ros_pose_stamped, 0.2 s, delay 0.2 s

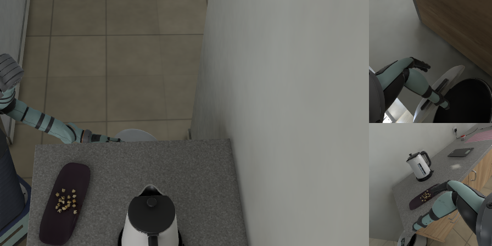R 458 -80 1111, 6 90 -42, 95 -18 -25, 81, tips 13 -10 103, 18 89 104, 3 90 105. L 389 486 462, 60 42 -68, -60 -33 -73, 81, tips 13 12 103, 18 -89 104, 3 -90 105. Camera 1292 -363 2316, -34 50 -80, 77 64 7
right_pose: {position: {x: 0.4581, y: -0.0804, z: 1.1108}, orientation: {x: -0.690, y: -0.486, z: -0.337, w: 0.417}}
right_gripper: {position: 0.0806}
right_thumb: {thumb_x: 0.0126, thumb_y: -0.0103, thumb_z: 0.1033}
right_index: {index_x: 0.0178, index_y: 0.0890, index_z: 0.1043}
right_middle: {middle_x: 0.0034, middle_y: 0.0896, middle_z: 0.1053}
left_pose: {position: {x: 0.3889, y: 0.4864, z: 0.4620}, orientation: {x: -0.797, y: 0.454, z: -0.172, w: 0.361}}
left_gripper: {position: 0.0806}
left_thumb: {thumb_x: 0.0134, thumb_y: 0.0122, thumb_z: 0.1027}
left_index: {index_x: 0.0178, index_y: -0.0890, index_z: 0.1043}
left_middle: {middle_x: 0.0034, middle_y: -0.0895, middle_z: 0.1052}

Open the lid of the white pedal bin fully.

right_pose: {position: {x: 0.4586, y: -0.0801, z: 1.1105}, orientation: {x: -0.690, y: -0.486, z: -0.337, w: 0.417}}
left_pose: {position: {x: 0.4160, y: 0.5199, z: 0.5339}, orientation: {x: -0.798, y: 0.456, z: -0.165, w: 0.358}}
left_thumb: {thumb_x: 0.0114, thumb_y: 0.0062, thumb_z: 0.1047}
left_middle: {middle_x: 0.0034, middle_y: -0.0895, middle_z: 0.1053}
